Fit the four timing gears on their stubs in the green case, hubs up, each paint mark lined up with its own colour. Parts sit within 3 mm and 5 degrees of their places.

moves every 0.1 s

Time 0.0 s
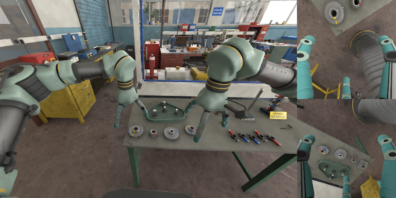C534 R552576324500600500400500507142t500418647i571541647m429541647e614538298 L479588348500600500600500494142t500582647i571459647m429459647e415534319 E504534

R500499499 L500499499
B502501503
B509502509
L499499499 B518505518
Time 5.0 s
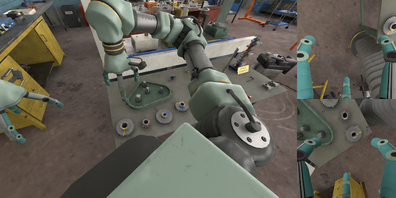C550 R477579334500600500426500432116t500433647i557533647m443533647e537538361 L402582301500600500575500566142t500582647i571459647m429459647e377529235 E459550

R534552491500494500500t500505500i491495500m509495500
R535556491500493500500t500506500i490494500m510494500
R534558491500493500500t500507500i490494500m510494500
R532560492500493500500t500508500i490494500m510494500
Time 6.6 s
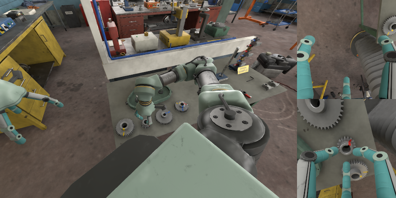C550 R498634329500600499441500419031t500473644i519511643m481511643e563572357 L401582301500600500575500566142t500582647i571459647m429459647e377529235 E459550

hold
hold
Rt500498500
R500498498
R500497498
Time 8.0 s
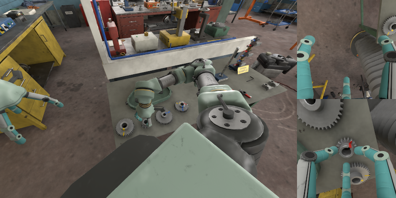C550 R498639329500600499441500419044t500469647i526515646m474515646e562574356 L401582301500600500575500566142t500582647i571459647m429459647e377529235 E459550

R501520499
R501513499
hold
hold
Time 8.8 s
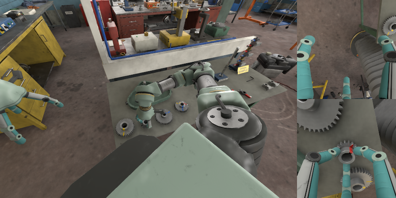C550 R498644329500600499441500419034t500476647i522513647m478513647e563577355 L401582301500600500575500566142t500582647i571459647m429459647e377529235 E459550

Rt500501499i497499499m502499499
Rt500510496i489494495m513492494
Rt500517493i481489490m521488489
Rt500516493i481489490m521488489
R500497498t500516493
R500490498t500515493
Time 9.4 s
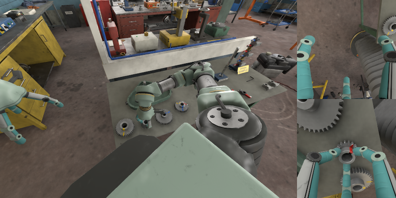C550 R498644329500600499441500419031t500478646i521512646m480512647e563577355 L401582301500600500575500566142t500582647i571459647m429459647e377529235 E459550

R499480499
R499464503501501500500t500516493i480489490m520487489
R499451509501503500500t500514494i482490491m519488490e500472507
R499447523500506500500t500516493i479488489m522486488e506467506
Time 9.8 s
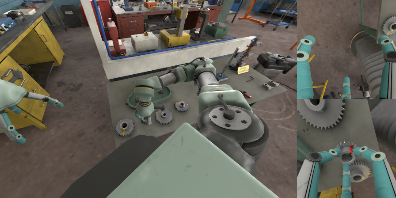C550 R498634331500600500440500420031t500478646i521512646m479512647e563573356 L401582301500600500575500566142t500582647i571459647m429459647e377529235 E459550

R499451539500509500500t500518491i477487487m524485486e511466504
R498464554500512500500t500520490i475485485m526484484
R497478564500514500500i475486485
R497489569500515500500
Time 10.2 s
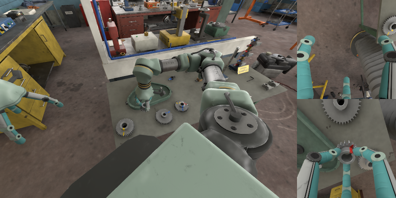C550 R497623348500600499430500428030t500478646i521512646m480512647e566563357 L401582301500600500575500566142t500582647i571459647m429459647e377528235 E459550

R497495571500516500500
R497497571501516500500
R497497571501516500500
R497497571501516500500
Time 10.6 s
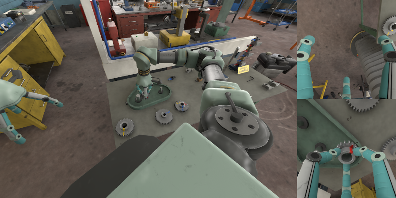C550 R496623370500600499419500441030t500478646i521512646m480512647e566562357 L401582300500600500575500566142t500582647i571459647m429459647e377528234 E459550

R497497571501516500500
R497497571501516500500
R497498571501516500500
R497500568501514500500
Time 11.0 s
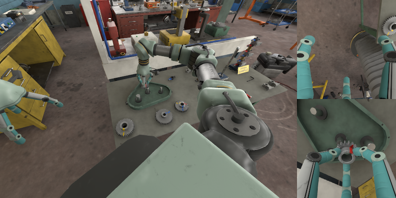C550 R495623393500600499410499457030t500478646i521512646m480512647e558561359 L401582300500600500575500566142t500582647i571459647m429459647e377528234 E459550

R497502563501512500500
R498506549501509500500
R498509534502507500500
R499507517
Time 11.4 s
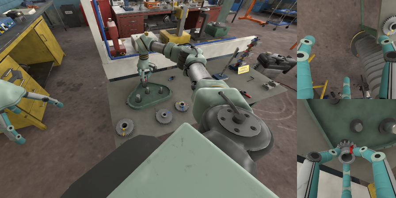C550 R495626409500600499406499466030t500478646i521512646m480512647e547562360 L402582300500600500575500566142t500582647i571459647m429459647e377528234 E459550

hold
hold
R500498499
hold
hold
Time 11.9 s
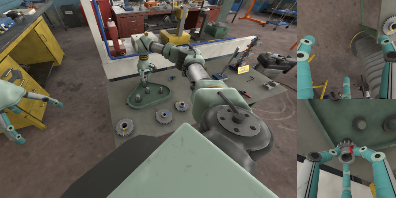C550 R494627411500600500406500467030t500478646i521512646m480512647e545563361 L402582300500600500575500566142t500582647i571459647m429459647e377528234 E459550

hold
R500499497
R501502497
R501507497
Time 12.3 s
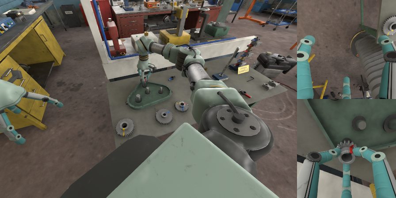C550 R495628410500600500406500467030t500478646i521512646m480512647e545563361 L402582300500600500575500566142t500582647i571459647m429459647e377528234 E459550

R501512498
R500517498
R500520498
R500523498t500521490i475485485m527483483
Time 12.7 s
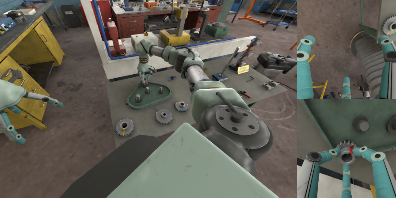C550 R495632411500600501406500467030t500478646i520512646m479512646e545565361 L402582300500600500575500566142t500582647i571459647m429459647e377528235 E459550

R500527498t500521489i474485484m528483482
R500525498t500522489i474484484
R501522498
R501515498i473484484m528483482
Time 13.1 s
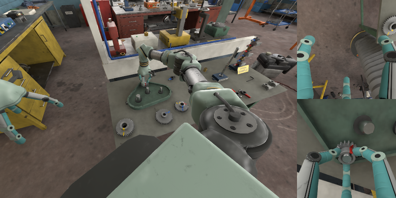C550 R494639411500600500406500467030t500478646i521512646m480512646e543569360 L401582301500600500575500566142t500582647i571459647m429459647e377528235 E459550

hold
hold
hold
hold
R500502498t500517492i479488489m522486488
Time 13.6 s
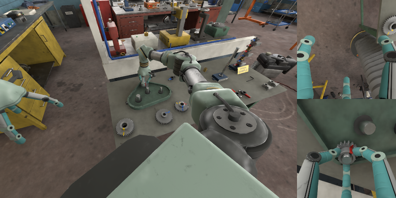C549 R494639411499600501406500467030t500478646i521511646m480512646e543570361 L401582301500600500575500566142t500582647i571459647m429459647e377529235 E459550

R500498498t500506498i492496497m508495497
R501497498t500499500i501500500m499500500
R501495498t500498500i501501500m498501500
R501488498t500498500i502501500m498502500
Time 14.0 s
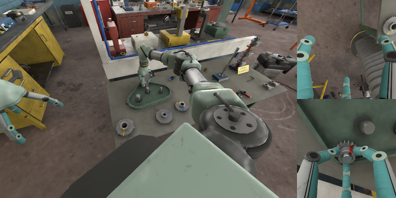C550 R495638410500600500406500467035t500475646i523513646m478513647e544569360 L402582301500600500575500566142t500582647i571459647m429459647e377528234 E459550

R503478496t500497500i503502500m497502500
R512466489t500493500i506504500m494503500
R524460480500501500500t500496500i503503500m497502500
R539467469500503500500t500494500i504503500m495503500
